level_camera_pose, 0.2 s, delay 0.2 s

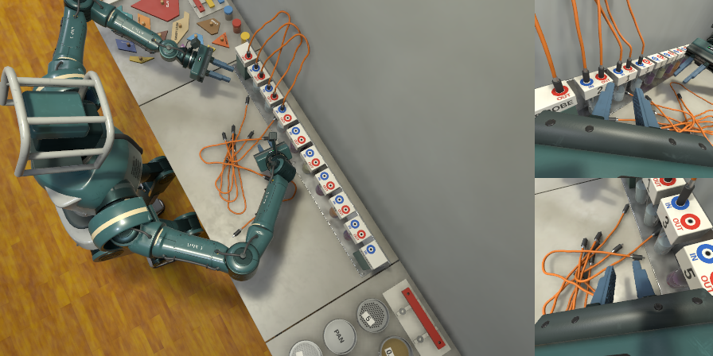R 43 1300 505, -23 72 66, 90 -10 42, 28. L -85 1240 743, 94 26 -24, -26 5 -96, 30. Base. Camera 1429, 4 96 29, 100 -4 0
R511825376477572566590490542028 L479810436594526476474505404030 B500500500

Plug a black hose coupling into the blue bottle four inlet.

R511831361489596524567489573028 L468799433579528445441507419030
